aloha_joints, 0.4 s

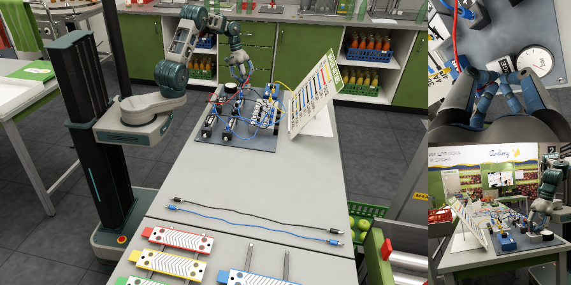R joints -35 -33 35 84 39 57 -71, 478 436 925, 30 -17 -94, -23 94 -24, 11, tips 0 -18 156, 13 0 154, 0 12 154, -16 0 155. Torso joints 567. Base. Camera 571 -1043 1584, -14 80 -59, 99 17 -1
[-0.615, -0.576, 0.614, 1.472, 0.681, 0.998, -1.239, 0.07, 0.000, -0.018, 0.156, 0.013, 0.000, 0.154, 0.000, 0.012, 0.154, -0.016, 0.000, 0.155, 0.567, 0.000, 0.000, 0.000]

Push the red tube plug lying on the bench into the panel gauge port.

[-0.568, -0.568, 0.585, 1.474, 0.546, 1.035, -1.182, 0.17, 0.000, -0.024, 0.158, 0.021, 0.000, 0.157, 0.000, 0.023, 0.157, -0.026, 0.000, 0.158, 0.567, 0.000, 0.000, 0.000]
